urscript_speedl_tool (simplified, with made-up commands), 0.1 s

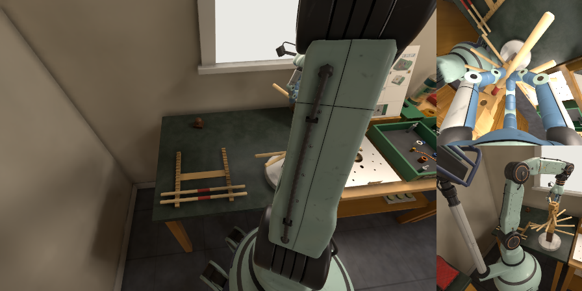R 240 359 475, -14 96 -23, 85 24 47, 5, tips 0 -15 145, 6 6 142, -5 6 143. Base. Head -52 51. Camera 682, 0 78 63, 100 0 0

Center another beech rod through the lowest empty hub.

speedl(in_tool([-0.049, 0.004, 0.012, 0.00, 0.00, 0.00]), a=5)
rq_move(255)
set_thumb([0.000, 0.000, 0.000])
set_index([0.000, 0.000, 0.000])
set_middle([0.000, 0.000, 0.000])
set_base([0.000, 0.000, 0.00])
set_head([0.00, 0.00])
